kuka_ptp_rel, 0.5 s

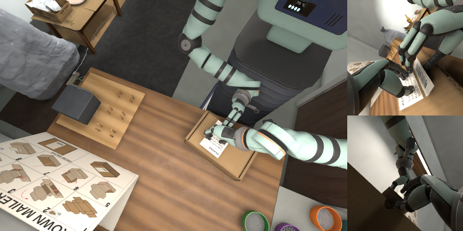R joints 34 20 -85 100 63 120 -124, 407 -22 98, 93 -6 -36, 36 -3 93, 21, tips 13 22 105, 18 56 105, 3 55 105. L joints 54 28 -54 95 83 -71 -4, 455 -27 81, 12 -1 -99, -8 100 -2, 25, tips 12 -22 104, 16 -59 105, 3 -60 105. Torso joints 261. Base. Camera 633 -72 662, -27 -20 -94, -56 83 -2

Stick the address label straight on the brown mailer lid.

R: PTP_REL {A1 -2.08, A2 -0.27, A3 0.00, A4 1.15, A5 -2.20, A6 -0.02, A7 -1.27}
R: GRIP(19.8)
L: PTP_REL {A1 0.01, A2 -0.02, A3 0.00, A4 -0.07, A5 0.02, A6 0.01, A7 -0.05}
L: GRIP(29.0)
